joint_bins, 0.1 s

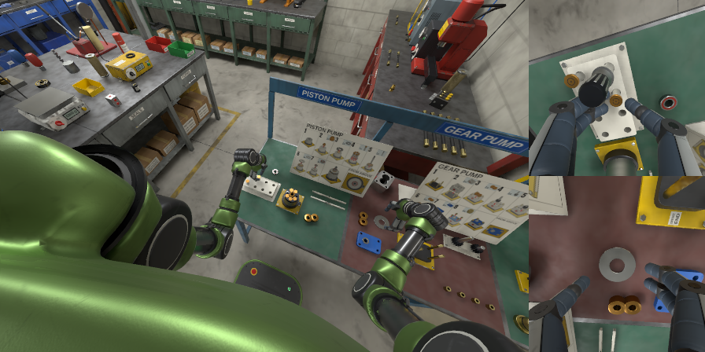R joints 25 14 83 23 -64 142, 584 -407 881, 0 0 -100, -99 -16 0, 76, tips 0 -47 145, 12 47 147, -12 46 147. L joints 9 5 97 20 -67 148, 558 258 890, 0 0 -100, 93 -37 0, 21, tips 0 20 145, 12 -19 147, -12 -19 147. Torso joints 709. Base. Camera 98 27 1700, 49 21 -85, 39 -92 0

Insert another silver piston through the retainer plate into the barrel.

128 128 128 128 128 128 153 128 128 128 128 128 128 128 128 128 128 128 128 128 128 128 40 128 126 128 128 130 128 128 130 128 128 128 128 128
